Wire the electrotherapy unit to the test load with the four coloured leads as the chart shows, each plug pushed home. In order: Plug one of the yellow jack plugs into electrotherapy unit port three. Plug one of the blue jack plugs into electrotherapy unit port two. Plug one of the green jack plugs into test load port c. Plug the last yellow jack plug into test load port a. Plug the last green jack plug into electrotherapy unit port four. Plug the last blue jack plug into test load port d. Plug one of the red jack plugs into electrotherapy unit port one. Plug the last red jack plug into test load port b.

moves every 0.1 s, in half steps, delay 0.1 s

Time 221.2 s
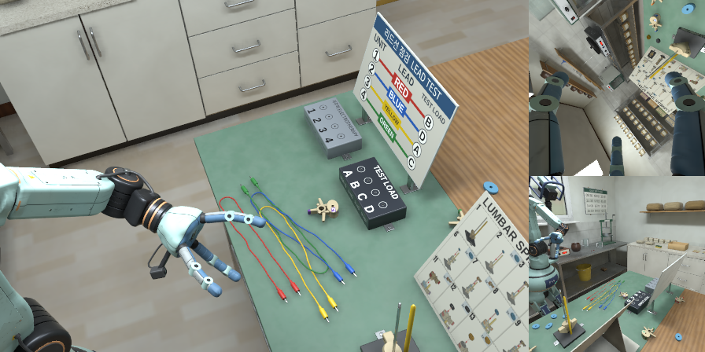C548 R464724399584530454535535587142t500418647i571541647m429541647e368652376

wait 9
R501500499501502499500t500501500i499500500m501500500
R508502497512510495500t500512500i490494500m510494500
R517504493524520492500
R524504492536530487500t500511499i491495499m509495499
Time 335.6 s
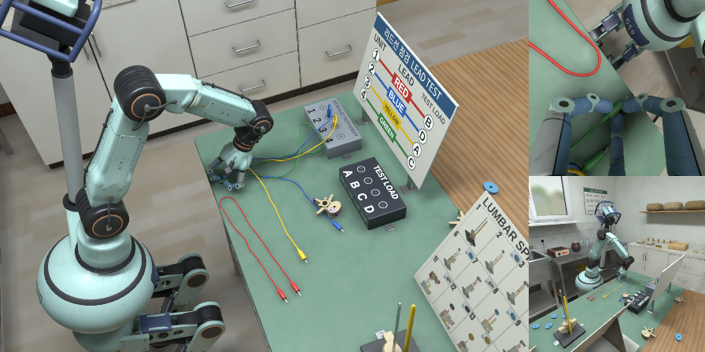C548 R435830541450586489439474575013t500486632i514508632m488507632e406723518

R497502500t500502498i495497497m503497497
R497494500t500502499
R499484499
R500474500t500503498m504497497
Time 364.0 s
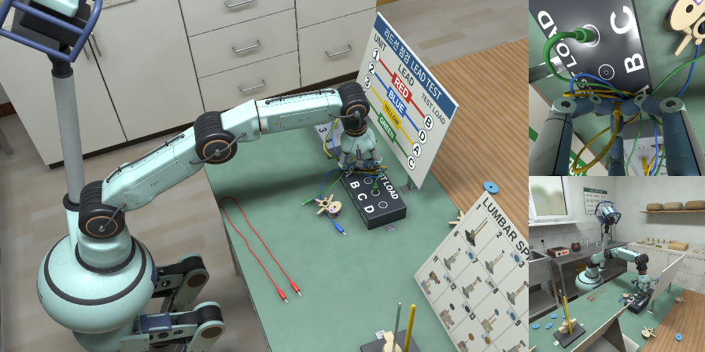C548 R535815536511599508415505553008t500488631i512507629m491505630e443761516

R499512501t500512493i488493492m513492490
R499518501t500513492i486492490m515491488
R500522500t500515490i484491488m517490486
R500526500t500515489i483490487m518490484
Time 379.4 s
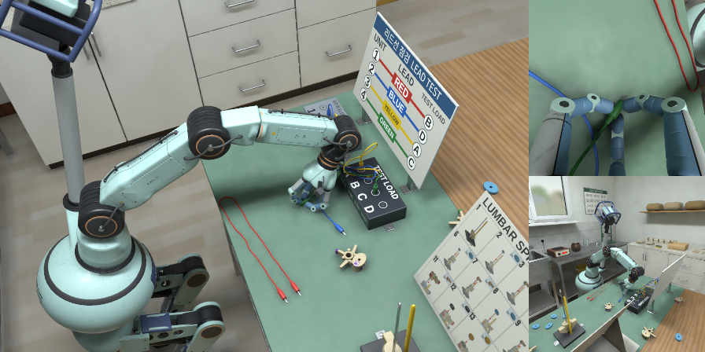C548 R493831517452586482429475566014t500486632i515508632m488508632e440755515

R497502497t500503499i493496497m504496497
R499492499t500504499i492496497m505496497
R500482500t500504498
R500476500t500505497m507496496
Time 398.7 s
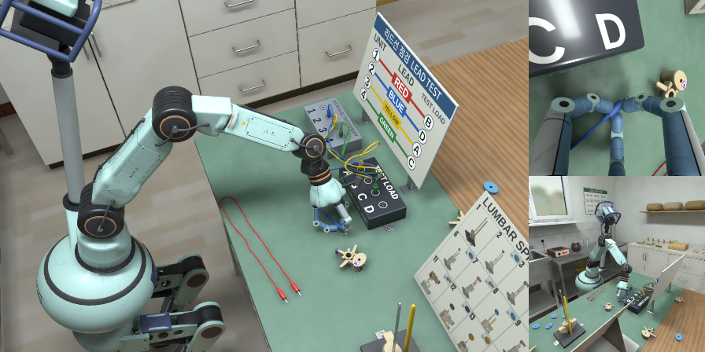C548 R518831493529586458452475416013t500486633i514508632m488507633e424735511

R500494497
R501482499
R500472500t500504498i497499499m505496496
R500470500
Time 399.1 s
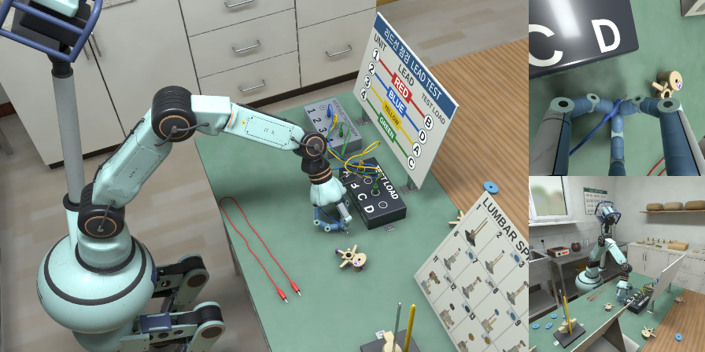C548 R518828493529586457453474416010t500485632i510506630m489507632e424735511

R500474500t500505497i498499500m506495495
R500484500t500505497m506494495
Rt500506496m507493494
Ri497498499m508493493
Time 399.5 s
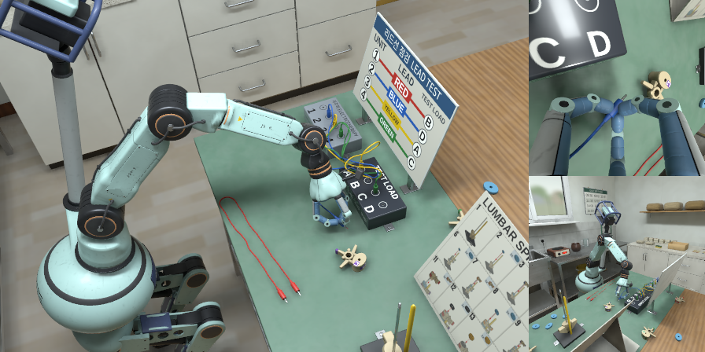C548 R518824493529586457453474416009t500486632i509505630m490507632e422733511

hold
Rt500507495i508505506m509492492
Ri500500504
Ri495498502
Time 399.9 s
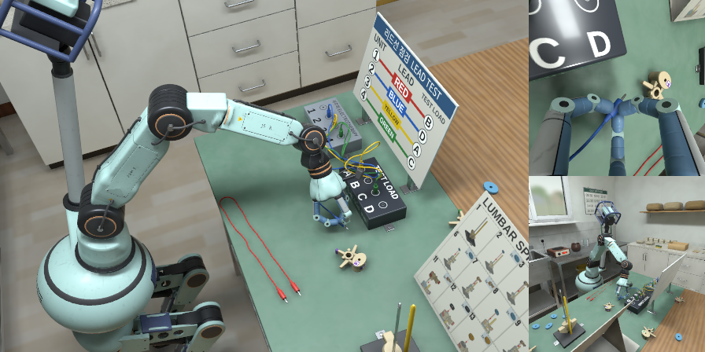C548 R518824493529586457453474416011t500486632i512507633m490508632e422733511

Ri492496501
Ri492496501m508491492
Ri492496501
Ri493496501
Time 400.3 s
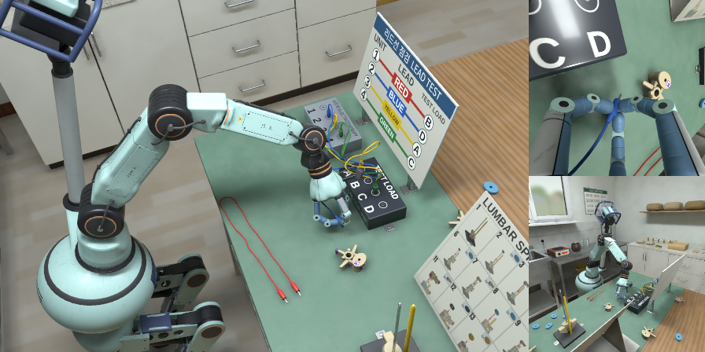C548 R518824493529586457453474416008t500486632i508505637m490508632e422733511

hold
hold
hold
hold
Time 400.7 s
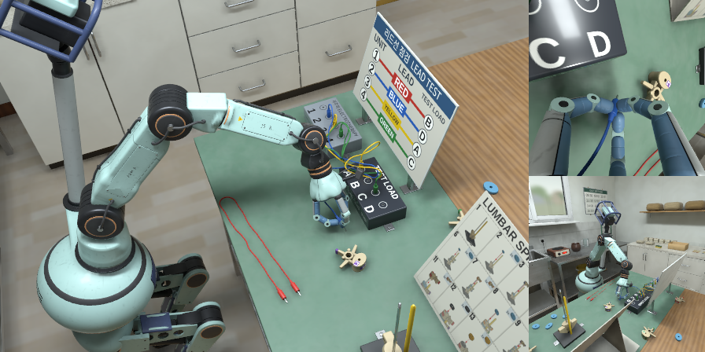C548 R518824493529586457453474416007t500486632i506504640m490508632e422733511

hold
hold
hold
hold
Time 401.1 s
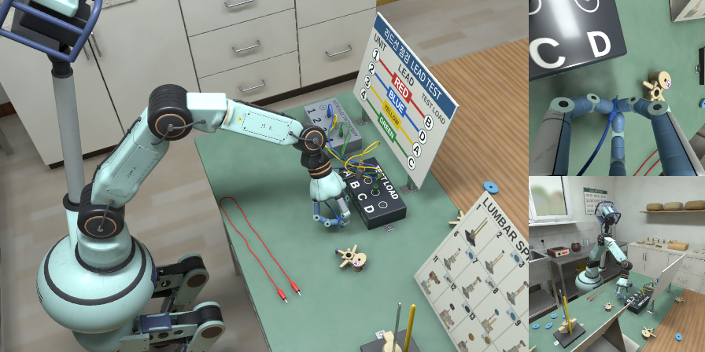C548 R518824493529586457453474416007t500486632i506504639m490508632e422733511

hold
hold
hold
hold
R503492500497486506500
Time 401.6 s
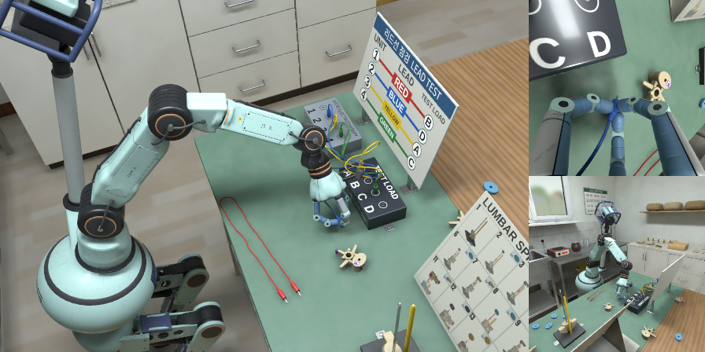C548 R518824493529586457453474416007t500486632i506504639m490507632e422733511

R506484500492470512500
R508476500488458516500
R510472501487450521500
R511470502484442524500
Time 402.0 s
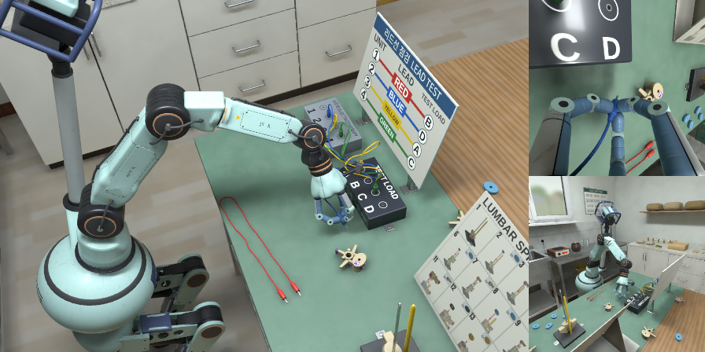C548 R519820493531586459477465409007t500486632i506504639m490507632e421732511

R514468502484438524500
R514466502483436522500
R514466502483436522500
R516470503481436524500
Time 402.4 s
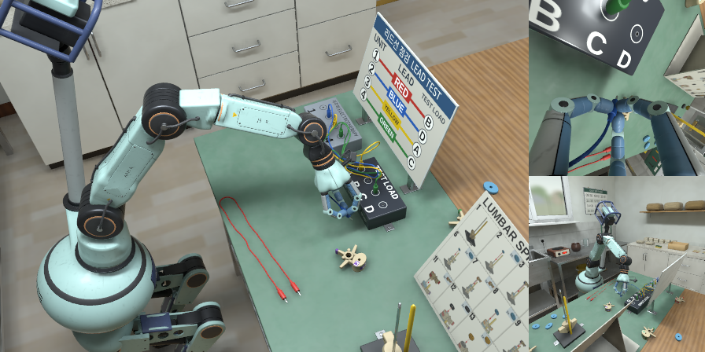C548 R522813494535586464527454415006t500486632i506504639m490507632e419731510

R520474505483436522500
R520476505481436521500
R520478505481436521500
R522480506481434521500
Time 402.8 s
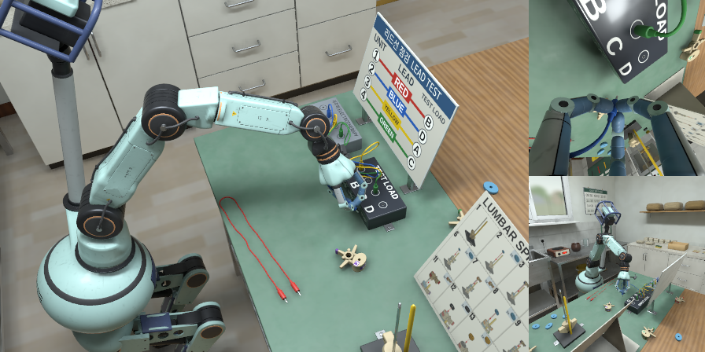C548 R527806495537588470573452451006t500486632i506504639m490507632e420731509

R524482506481434521500
R523484507481434518500
R523486507481434518500
R523486507481434518500
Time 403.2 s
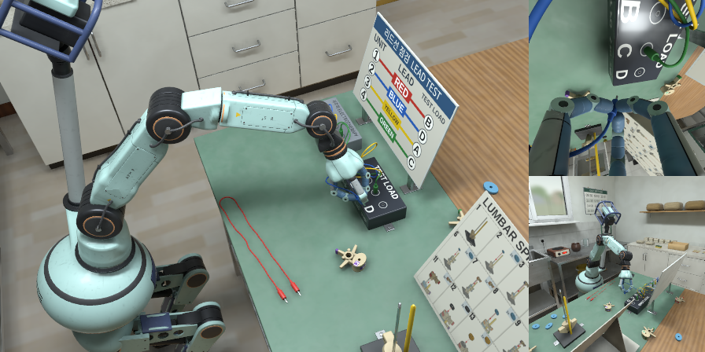C548 R532803497538589475591459493006t500485632i506504639m491508632e422733508

R524488506482434517500
R523490504482432517500
R520490505482434517500
R522490506482434514500
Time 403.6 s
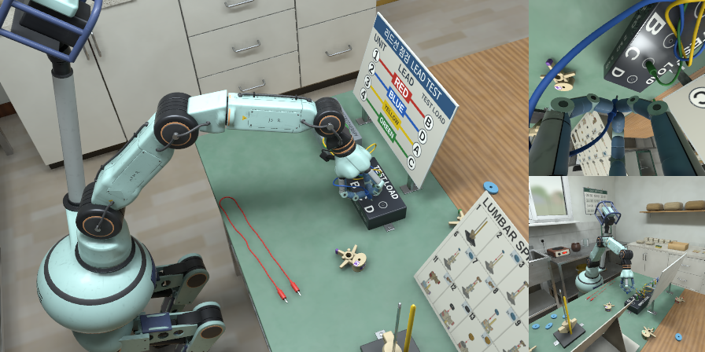C548 R537801498538591482586473544007t500485632i506504639m491508632e426736507

R520490505482434514500
R517492505482432514500
R516492506484432512500
R514490505482432511500
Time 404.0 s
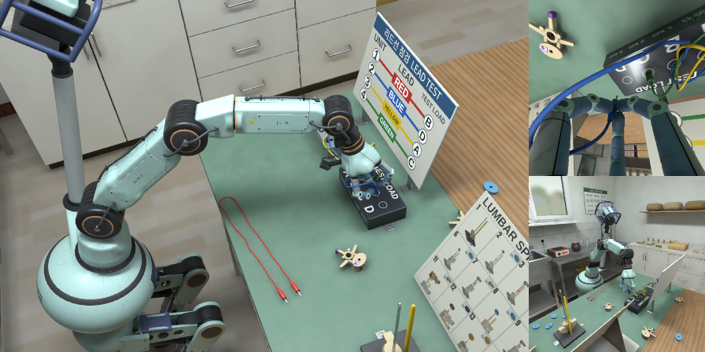C548 R541799500536593489555489582007t500485632i506504639m491508632e431741505

R512490505481432510500
R510492507482432508500
R510494507484432509500
R507496507485436508500
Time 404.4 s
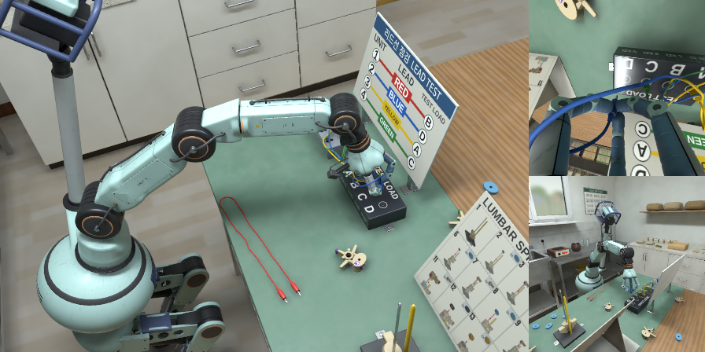C548 R543797501534594494508503600007t500485632i506504639m491508632e435746504

R506500505483438507500
R506506505488446505500
R506518505489454503500
R503530503493470502500
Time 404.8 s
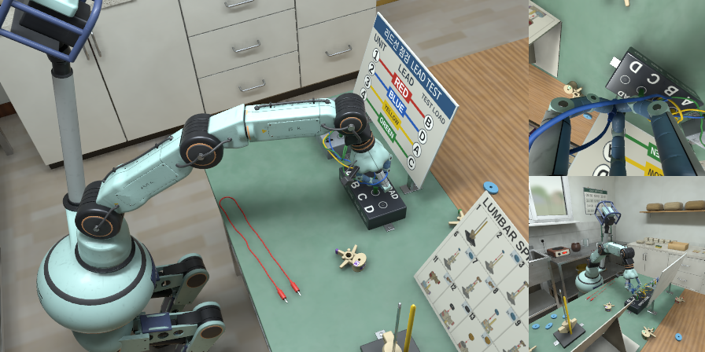C548 R545798503532595499461514591007t500485632i506504639m491508632e439751503

R501540501496486502500
R503536500
R500526500500498500500
R497512500
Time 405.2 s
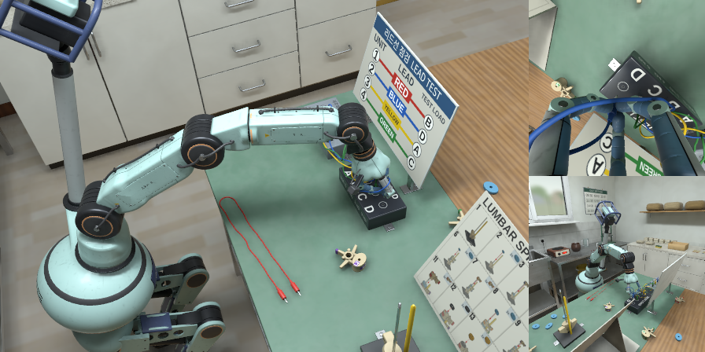C548 R545806503531595499455515588007t500485632i506504639m491508632e439751503

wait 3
R500500500
hold
hold
R503512503500500506500
R504524504502500510500
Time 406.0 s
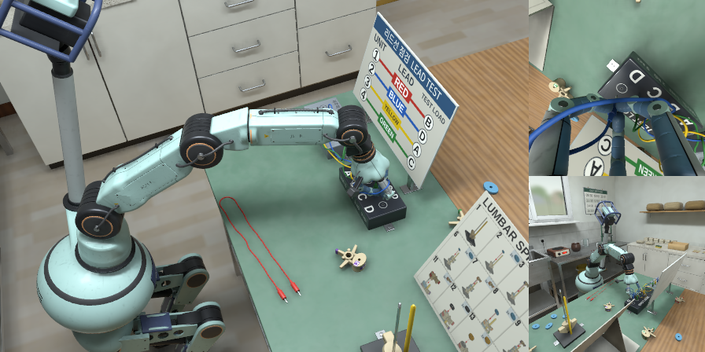C548 R545806503531595499455515588007t500485632i506504639m491508632e439751503

R506532503503500511500
R504528501505500510500
R501526501505500507500
R500522500
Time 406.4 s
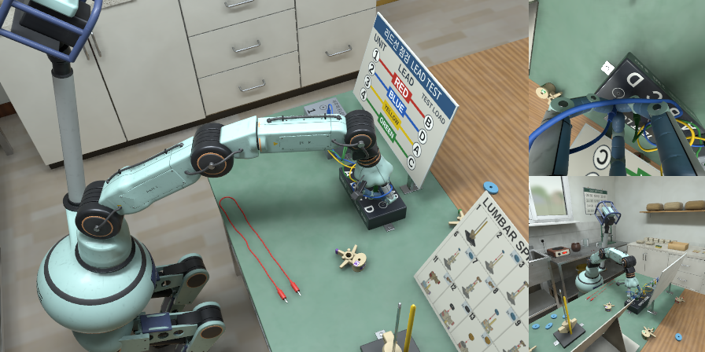C548 R546812504524597501454510588007t500485632i506504639m491508632e444760502

R500516500
R500516500499500501500
hold
hold
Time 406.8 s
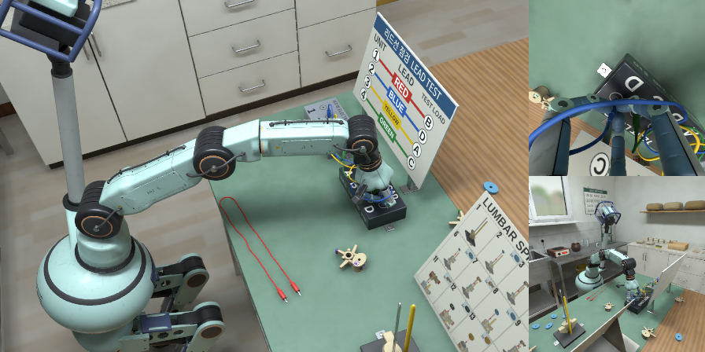C548 R545815504523597502454509588007t500485632i506504639m491508632e445761502

R503508500
hold
Ri508504503
Ri512506504
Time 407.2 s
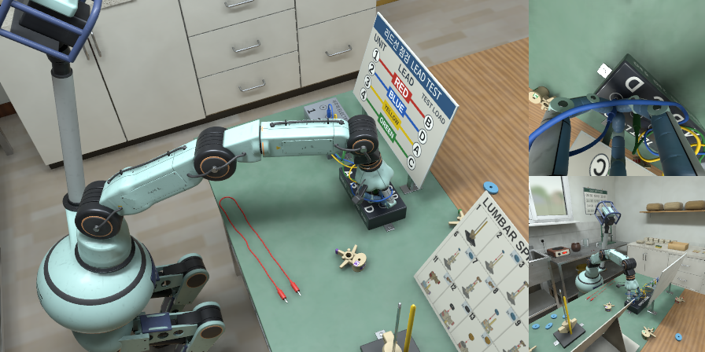C548 R546815504523597502454509588007t500485632i506504639m491508632e445761502

Rt500498500i509505492m494500501
Rt500497501i505503491m492501502
Ri501501492m491501502
Ri501501497m493501502
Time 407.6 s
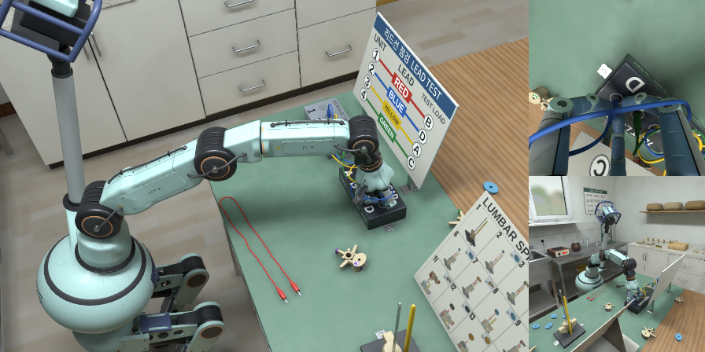C548 R546816504522597502454509588016t500483632i514508633m487508632e445762502

Rt500499501i501501499m499500501
R501498501m501499500
R503498500
R506498500
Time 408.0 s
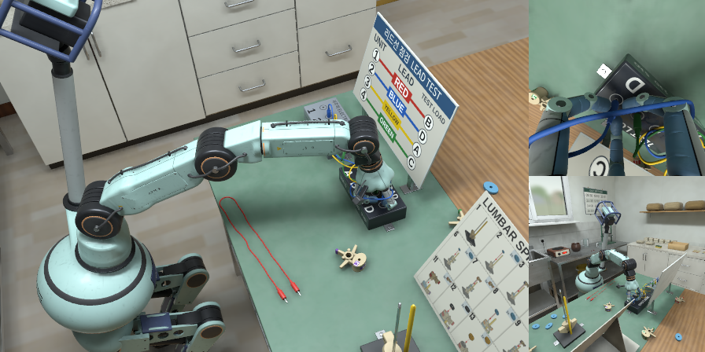C548 R546816504522597502454509588020t500482633i515509631m484509633e445762502

R507496498
Ri500500501
hold
Rt500500499
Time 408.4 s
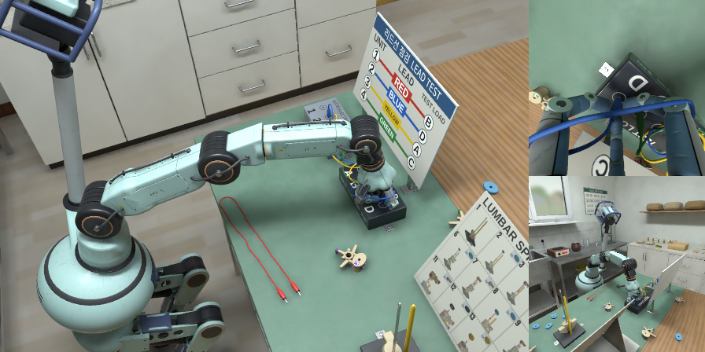C548 R547815504522597502454509588019t500482633i515509632m485508633e447765502

Rt500501499
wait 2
Rt500505500i496498501m505498500
Ri496498500
Ri496498500m505498500
Rt500498500i495497500m505497500
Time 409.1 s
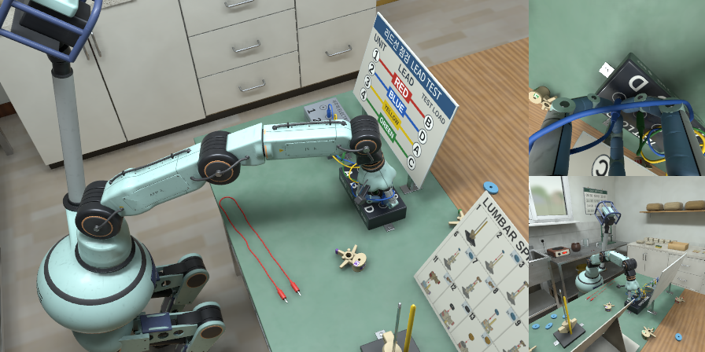C548 R547815504522597502454509588012t500486633i512507633m488507633e447765502

Rm503498500
Rt500505497i494496495m507496495
Rt500513492i486492487m514492487
Rt500515491i484491485m516491485
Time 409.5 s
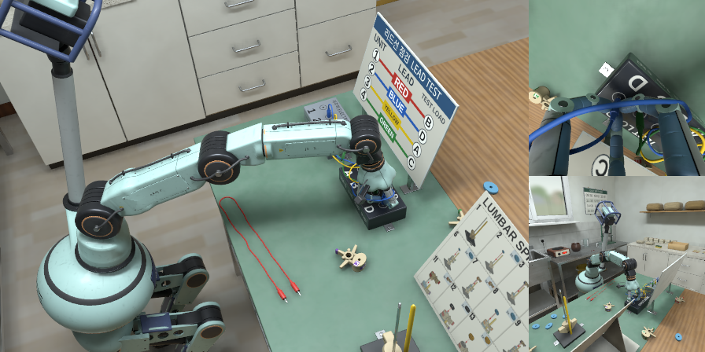C548 R547815504522597502454509588009t500486632i511506633m490505633e447765502

Ri483491485m516491485
R501504501t500514491i481489483m518489484
R503510500t500516489i479488480m519488481
R503514500t500516488m520487480
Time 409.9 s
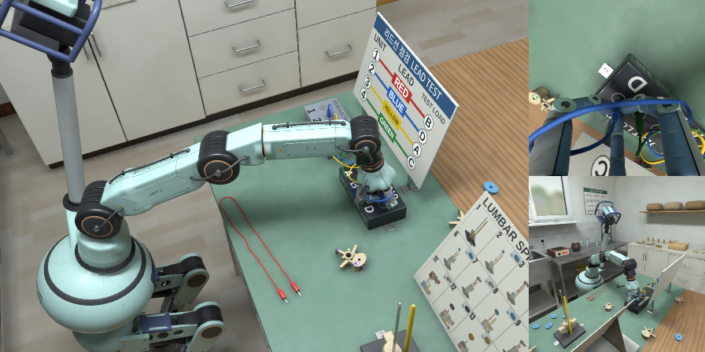C548 R547815504522597502454509588007t500488632i511506633m492506632e447764502

R504520501m520487481
R504524501
R504526501
R504528501
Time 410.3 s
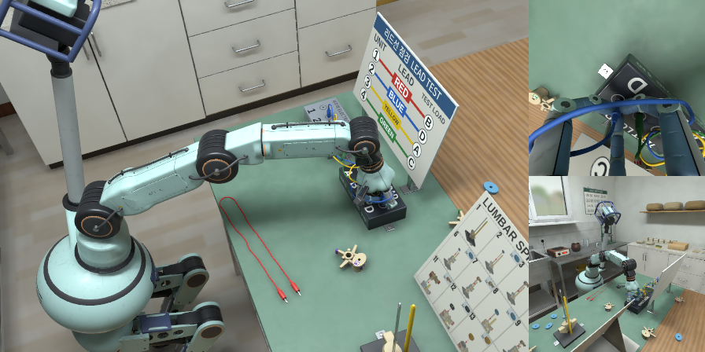C548 R546816504523597502454509588007t500488631i511506632m492506632e446763502

R504528501
hold
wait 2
R504528501
R504530501
